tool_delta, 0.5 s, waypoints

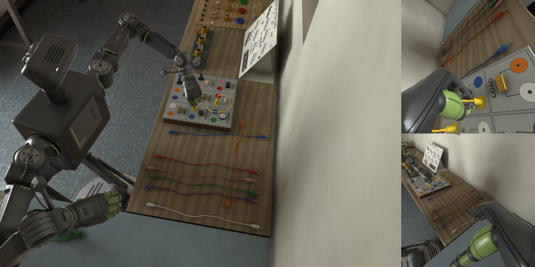R -281 869 382, -16 87 47, 94 -1 34, 96, tips 15 -12 123, 21 106 124, 4 106 125, -13 107 122, -28 104 102. L -6 1169 1019, 24 97 3, -18 1 98, 0, tips 13 -36 124, 17 -53 125, 6 -44 66, -10 -42 59, -21 -41 53. Base. Camera 1247, 2 81 59, 100 -2 0

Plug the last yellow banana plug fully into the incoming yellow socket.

R500505500500500500500t500500500 L500503490499502500515t502510500i498484500m500501506r500502506l500502506 B500500500
